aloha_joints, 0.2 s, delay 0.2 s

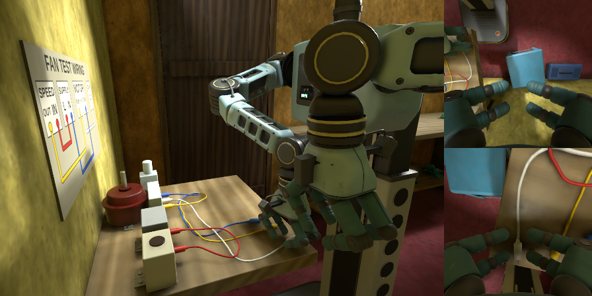R joints 76 -11 -111 91 -110 73 2, 287 130 7, 8 2 -100, 27 -96 1, 22, tips 19 -19 109, 19 19 109, -19 19 109, -19 -20 109. L joints 70 84 -71 126 -89 94 131, 360 328 173, -7 0 -100, 0 100 0, 22, tips 19 19 109, 19 -19 109, -19 -19 109, -19 20 109. Torso joints 712. Base. Camera 575 539 376, -31 -91 -27, -94 33 -2
[1.230, 1.465, -1.238, 2.193, -1.559, 1.635, 2.290, 0.19, 0.019, 0.019, 0.109, 0.019, -0.019, 0.109, -0.019, -0.019, 0.109, -0.019, 0.020, 0.109, 1.326, -0.187, -1.941, 1.591, -1.920, 1.268, 0.042, 0.19, 0.019, -0.019, 0.109, 0.019, 0.019, 0.109, -0.019, 0.019, 0.109, -0.019, -0.020, 0.109, 0.712, 0.000, 0.000, 0.000]

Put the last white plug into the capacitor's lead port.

[1.230, 1.464, -1.238, 2.192, -1.559, 1.635, 2.290, 0.20, 0.019, 0.019, 0.109, 0.019, -0.019, 0.109, -0.019, -0.020, 0.109, -0.019, 0.020, 0.109, 1.302, -0.191, -1.967, 1.568, -1.949, 1.238, 0.051, 0.20, 0.019, -0.019, 0.109, 0.019, 0.019, 0.109, -0.019, 0.019, 0.109, -0.019, -0.020, 0.109, 0.712, 0.000, 0.000, 0.000]
